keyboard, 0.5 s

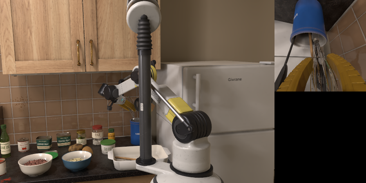R -38 393 1832, 64 58 50, -65 8 75, 36. Camera 625, 0 15 99, 100 2 0

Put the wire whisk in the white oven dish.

> a16 r39 s14 i3 q5 l5 x36
